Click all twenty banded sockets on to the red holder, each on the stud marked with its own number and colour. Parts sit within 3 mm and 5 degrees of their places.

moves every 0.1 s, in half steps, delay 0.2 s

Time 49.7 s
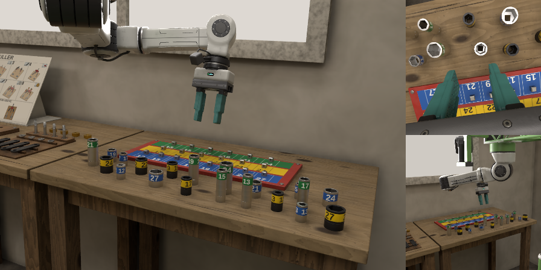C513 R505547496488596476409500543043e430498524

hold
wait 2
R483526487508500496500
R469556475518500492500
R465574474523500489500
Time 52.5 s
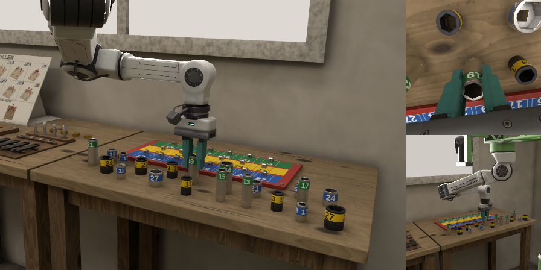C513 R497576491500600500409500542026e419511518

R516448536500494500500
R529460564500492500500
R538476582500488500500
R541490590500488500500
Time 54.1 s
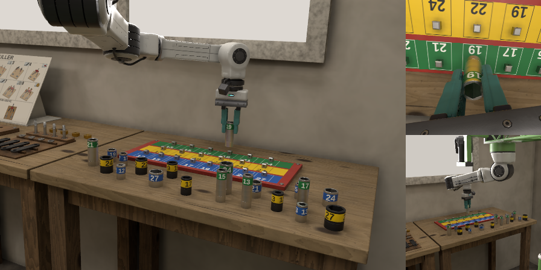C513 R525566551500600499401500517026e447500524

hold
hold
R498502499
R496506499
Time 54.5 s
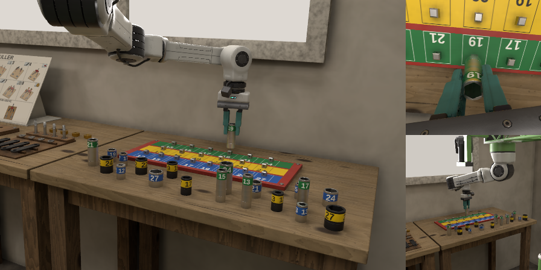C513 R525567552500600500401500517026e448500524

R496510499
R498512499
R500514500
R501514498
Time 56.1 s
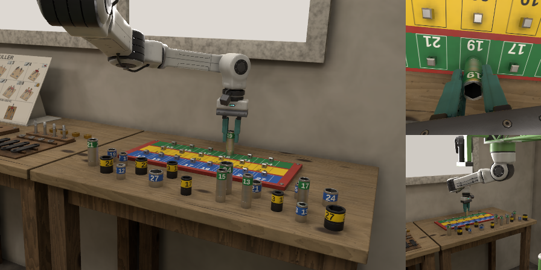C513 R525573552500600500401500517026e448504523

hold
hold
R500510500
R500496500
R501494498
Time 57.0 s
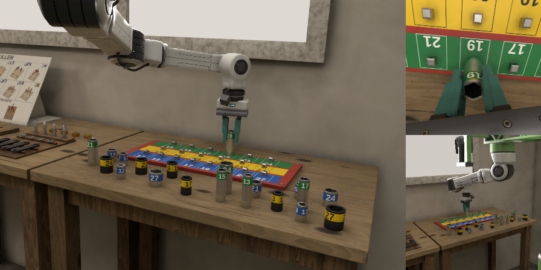C513 R525573552500600500401499517026e448503524

hold
hold
hold
R500498500500500500510
R500498500500500500507
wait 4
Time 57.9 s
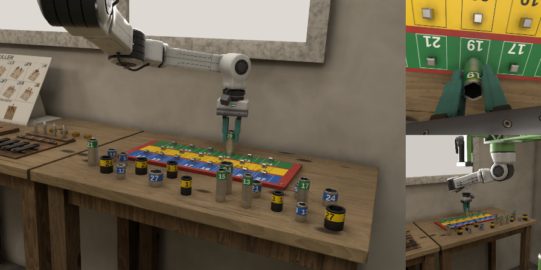C513 R525573552500600500401500517033e448503524

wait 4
R498502499
hold
hold
hold
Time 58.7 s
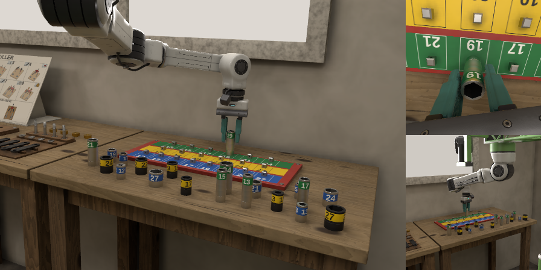C513 R525573552500600500401500517033e448503524

R501462498498500499500
R501426492496502500516
R501420468493504502500
R499440440489504502500e487476506
R497466416489504502500e484492503
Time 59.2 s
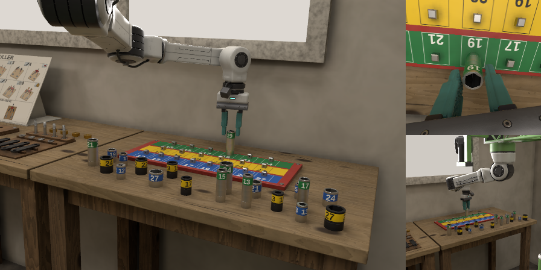C513 R525563551499600498402500517033e447499525

R496492402489502502500e485510499
R497504394488504504500e493522495
R497506394486504503500e496524494
R497506394486504503500e496524494
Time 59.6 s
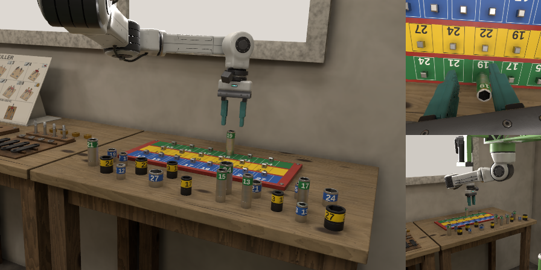C513 R524558532498600490402500520049e444499525

R496508396489504502500e500526494
R497506394489504502500e505530491
R496506396488504504500e509524493
R497506401488504504500
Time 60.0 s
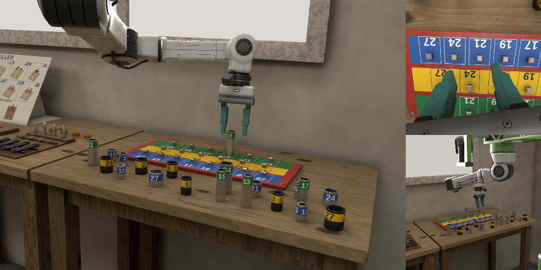C513 R523559507495598481403500523049e444505523

R498504408489502502500
R498504420489502500500
R498504435491502501500
R499502463
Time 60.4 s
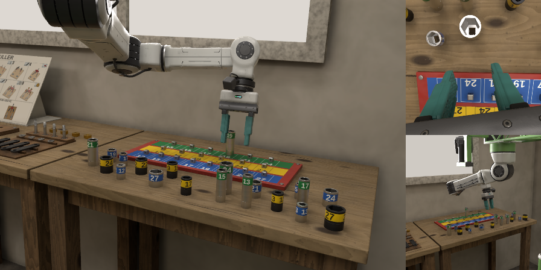C513 R523560487493596473403500526049e447510521

R499500487
hold
hold
R485494484511500498500
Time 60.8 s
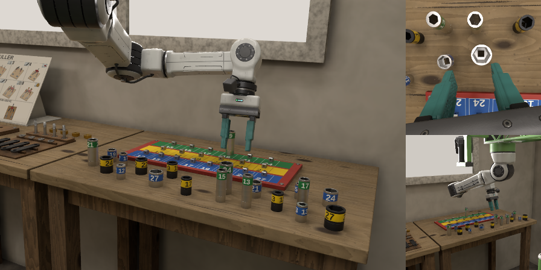C513 R522561482492596471403500526049e447512521

R471494470524500494500e486482508
R472518472528500493500e490488505
R482546485526500493500e496502499
R492558493524500492500
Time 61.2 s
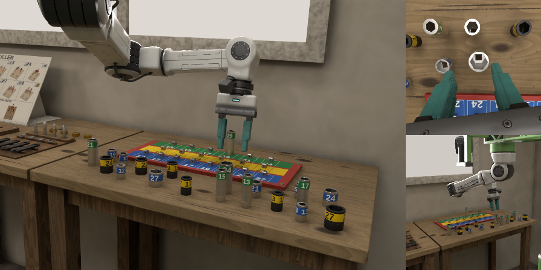C513 R519560478495598482403500526049e446510522

R497554501522502493500
R499546502514500497500
R499538502
R500522500
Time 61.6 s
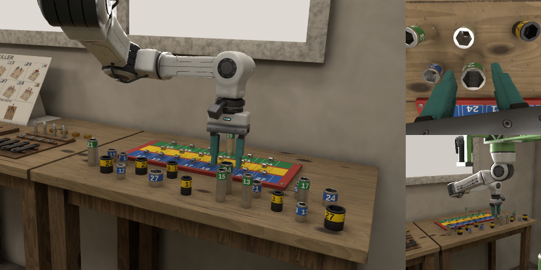C513 R517573478500600500404500526049e446513520

hold
hold
R500498500500502500460
R500498500500502500460
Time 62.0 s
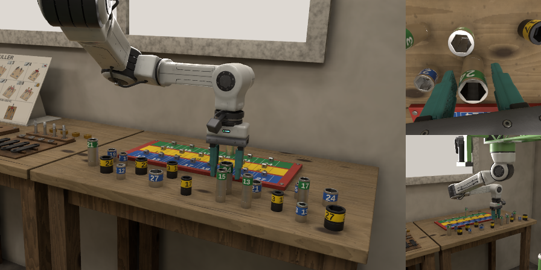C513 R517576478500600500403500526049e446515520

R500500500500500500460
hold
hold
R498498499500500500460
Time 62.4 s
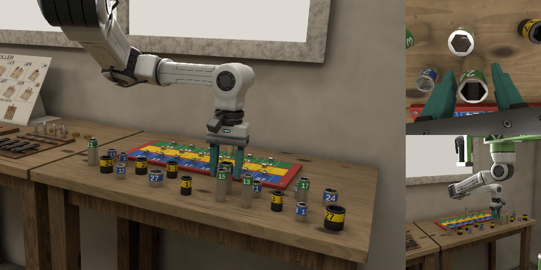C513 R517576478500600500404500526041e446515520

R498498499500500500467
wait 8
R502496501
hold
hold
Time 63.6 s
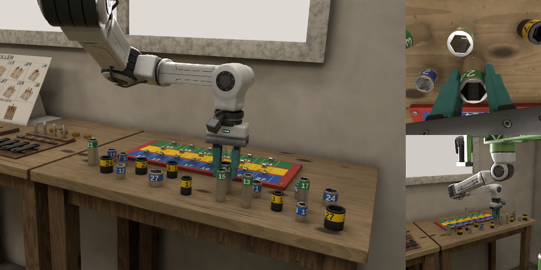C513 R517576478500600500404500526032e446515520

hold
R502472501
R505446508e508470512
R523446536e510462514
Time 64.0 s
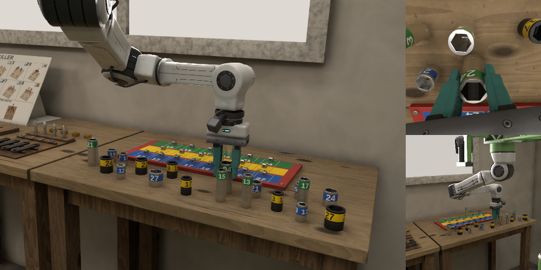C513 R517574478500600500404500526032e446514520

R541462567e513466511
R552478583e516472508
R557490587e522482504
R558496590e527486502
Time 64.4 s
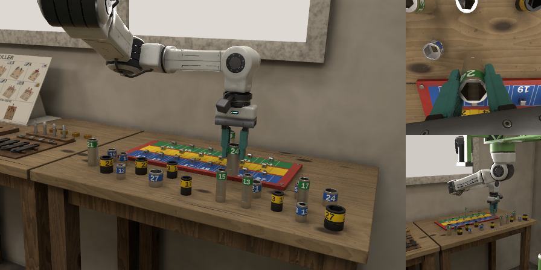C513 R525566490500600500404500526032e449507523

R558498590500498500500e533482502
R558496592e536482501
R558496590e544484497
R558496590e549484495
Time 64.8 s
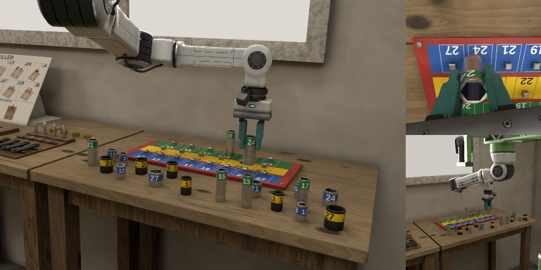C513 R539565512499600499403500525032e456503523

R558496590503500499500e554484492
R553496586e555484491
R547498575e554486488
R536506558e550496487
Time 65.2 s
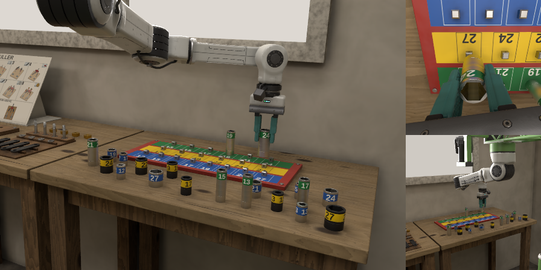C513 R551565530500600499403500525032e468500521

R526514540e536500488
R514512520
hold
hold
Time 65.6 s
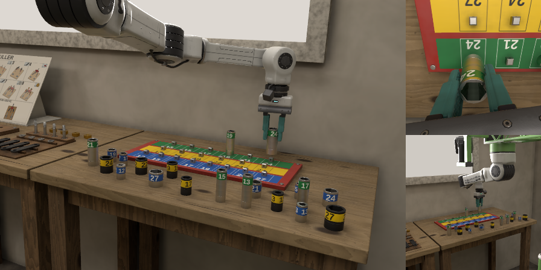C513 R555567537500600500403500525032e475500519

hold
hold
R500502500
R500506500
R500510500
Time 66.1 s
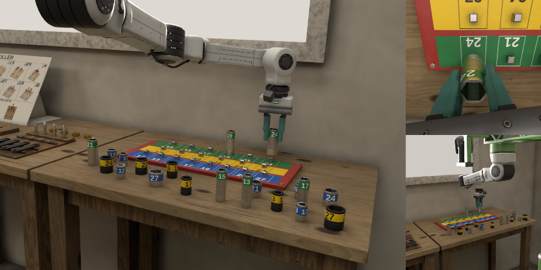C513 R555567537500600500403500525032e475500519

R500512500
R500514500
R501514498
R499514497
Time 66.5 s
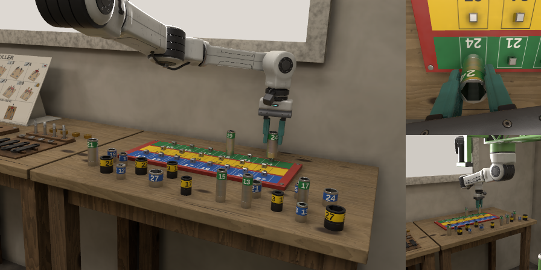C513 R556570538500600500403500525032e476501518

R500512500
R500514500
R500514500
R500518500
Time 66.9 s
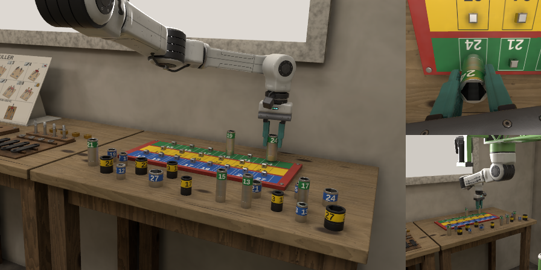C513 R555572538500600500403500525032e476502518

R500520500
R500522500
R500526500
R500528500
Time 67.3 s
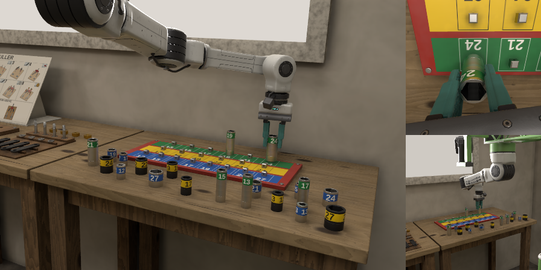C513 R556572538499600500403499525032e477502517

R500530500
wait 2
R500508500
R500496500500500500500
R500492500
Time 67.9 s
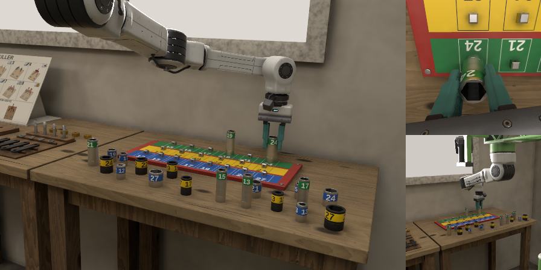C513 R555573538499600500403499525032e476503517

hold
hold
R500498500
hold
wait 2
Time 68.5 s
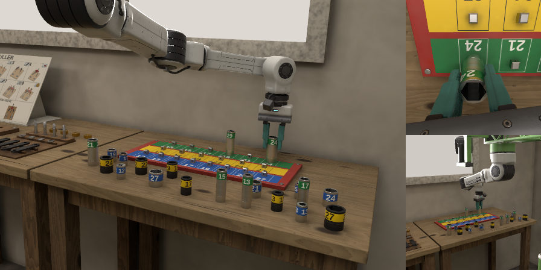C513 R555573538499600500403500525032e476503517

R500498500500500500510
R500498500500500500507
hold
hold
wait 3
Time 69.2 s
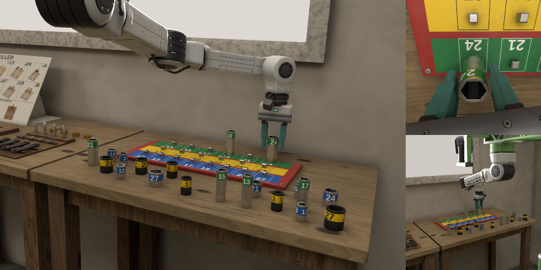C513 R556573538500600500403500525039e476503517

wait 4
R499502497
hold
hold
hold
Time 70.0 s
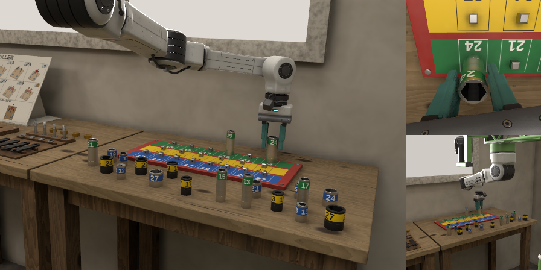C513 R555573537499600500403499525039e476503517

R500460500
R501422498497498501500
R503404486493498502500
R504416467490498503500
R508446439490498503500e503478503
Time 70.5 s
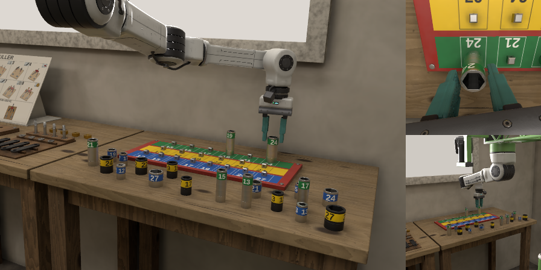C513 R556560536499600498403500525039e476498519

R510480410491498501500e502496501
R511502395490498503500
R511510395490496503500
R511512395490496503500
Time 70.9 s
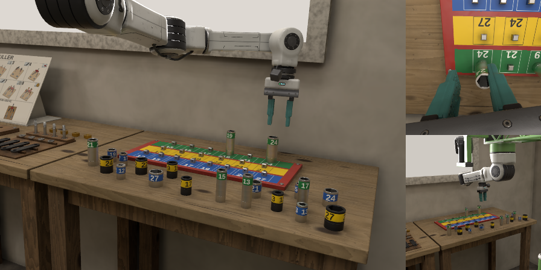C513 R557553522498600492403500523039e476496519

R511512395489498500500
R511512395489498500500e520522486
R511512395490498503500
R513512396490498503500
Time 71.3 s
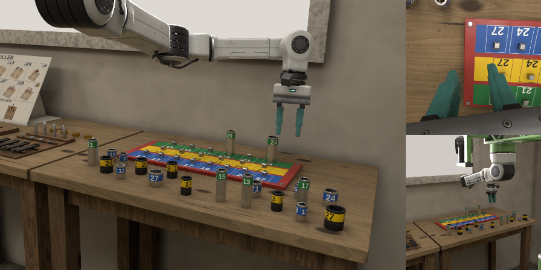C513 R560556500497599485402500521039e480502516

R513512396491498501500
R512512400491496501500
R509510407491496501500e527520478
R509508420491498501500e525514479
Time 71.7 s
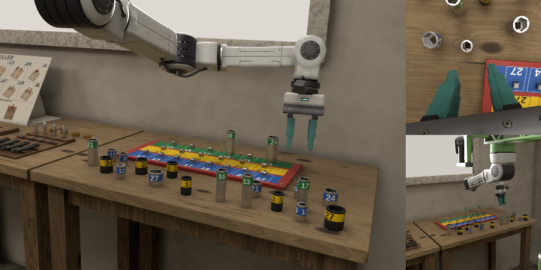C513 R562559477496598479402500519039e486508511

R507506436493500502500
R504504461
hold
hold
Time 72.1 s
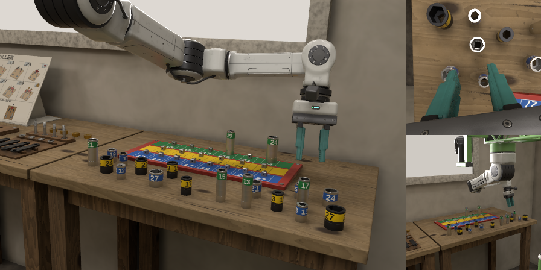C513 R564561462495596473402500518039e490510507

hold
hold
R485494482510498497500
R473494464521500495500
R473518464527500495500
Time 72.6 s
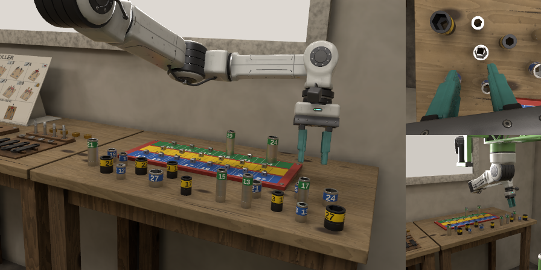C513 R564561461495596474402500518039e490510508

R482548479527500495500e514498492
R490560492525500496500e514502490
R496554499520500497500
R501546503511500498500
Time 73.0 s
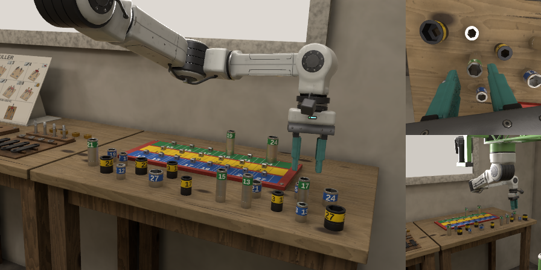C513 R559568455499600495402500518039e492509507

R499538502
R500522500
hold
hold
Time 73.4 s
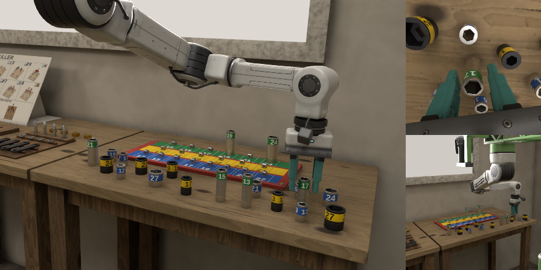C513 R559576455500600500402500518039e493512505

R500498500500500500461
hold
hold
hold
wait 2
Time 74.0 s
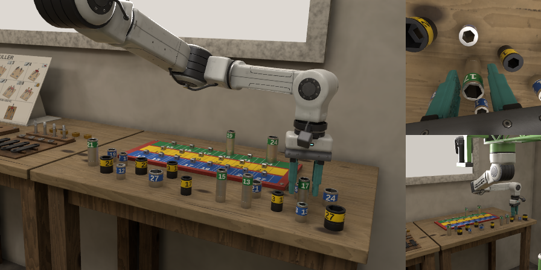C513 R559576455500600500402500518036e493512505

hold
hold
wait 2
R494478511
R486460527
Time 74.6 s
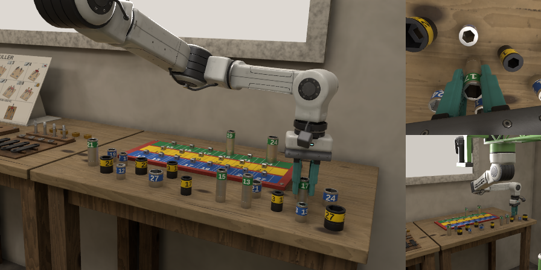C513 R559576455500600500402500518023e493512505

R473462556500498500500e459476536
R462478580e439480543
R456486595e426486545
R454486596499498502500e423488540
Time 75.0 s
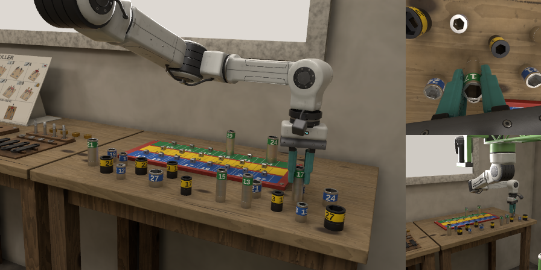C513 R555570463500600500401500517023e484508512

R454486596e423486535
R454486596500498500500e424484532
R454486596e426482528
R454484596500498500500
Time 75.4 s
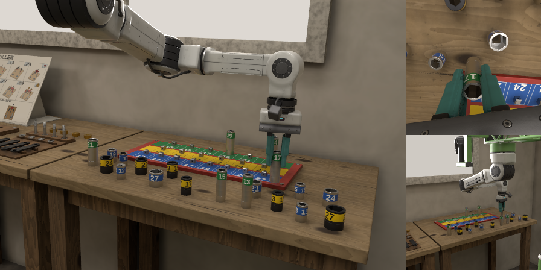C513 R544567487500600500401500516023e468506520

R454486596
R454486596502498501500
R455486597502496501500
R456486595e445478509
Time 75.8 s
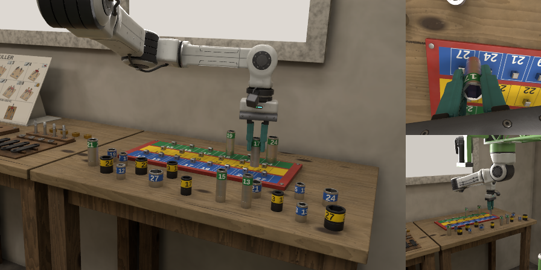C513 R535565505500600500401500515023e453503523

R455486597500498500500
R454484596500498500500
R454486596
R454486596502498501500
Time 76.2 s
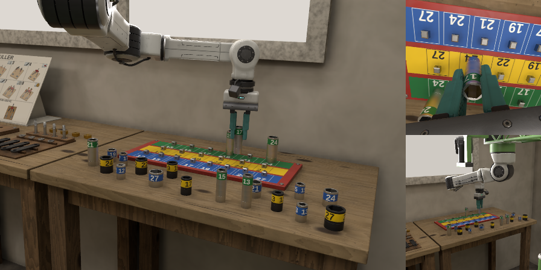C513 R525562526500600500401500513023e441499525

R454486596e471480502
R456488595500498500500e478480502
R460502583e485490501
R469520567500498500500
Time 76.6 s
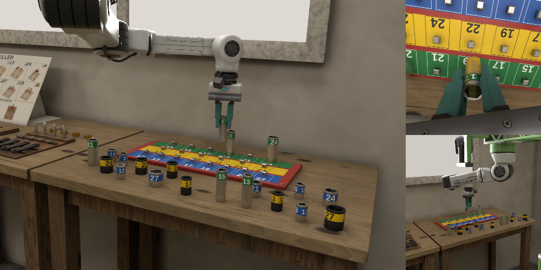C513 R514559549500600500401500511023e435496525

R480536542502498501500
R491546518
R499532504
hold
